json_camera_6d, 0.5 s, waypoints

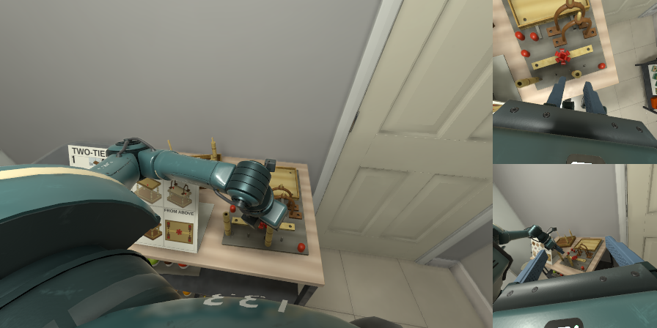R 370 132 169, -49 -51 71, 87 -22 44, 110. L 50 140 482, 22 52 83, 80 39 -46, 35. Base. Head 34 40. Camera 1411, 0 -76 -65
{"right": {"position": [0.370, 0.132, 0.169], "rotation": [0.067, -0.831, -0.552, 0.871, -0.221, 0.439], "gripper": 0.110}, "left": {"position": [0.050, 0.140, 0.482], "rotation": [0.562, -0.760, 0.326, 0.797, 0.393, -0.459], "gripper": 0.035}, "base": [0.000, 0.000, 0.000], "head": [0.598, 0.704]}

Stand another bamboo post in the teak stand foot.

{"right": {"position": [0.369, 0.132, 0.169], "rotation": [0.067, -0.831, -0.552, 0.871, -0.221, 0.439], "gripper": 0.110}, "left": {"position": [0.067, 0.180, 0.529], "rotation": [0.571, -0.756, 0.320, 0.789, 0.399, -0.466], "gripper": 0.035}, "base": [0.000, 0.000, 0.000], "head": [0.595, 0.703]}
